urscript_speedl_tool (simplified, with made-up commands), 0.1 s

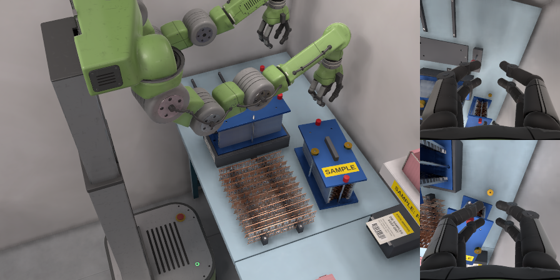R 354 1090 1116, 0 100 0, 83 0 55, 21, tips 18 -18 147, 18 18 146, -18 18 146, -18 -18 147. L 204 1042 1375, 0 100 -1, 88 0 48, 32, tips 19 24 147, 18 -24 146, -18 -24 146, -18 23 147. Base. Camera 1278, -2 76 65, 100 3 0

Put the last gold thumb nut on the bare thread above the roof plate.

right: speedl(in_tool([-0.002, -0.003, 0.177, 0.00, 0.00, 0.00]), a=5)
right: rq_move(212)
right: set_thumb([0.000, 0.000, 0.000])
right: set_index([0.000, 0.000, 0.000])
right: set_middle([0.000, 0.000, 0.000])
right: set_ring([0.000, 0.000, 0.000])
left: speedl(in_tool([0.000, 0.000, 0.000, 0.00, 0.00, 0.00]), a=5)
left: rq_move(190)
left: set_thumb([0.000, 0.000, 0.000])
left: set_index([0.000, 0.000, 0.000])
left: set_middle([0.000, 0.000, 0.000])
left: set_ring([0.000, 0.000, 0.000])
set_base([0.000, 0.000, 0.00])
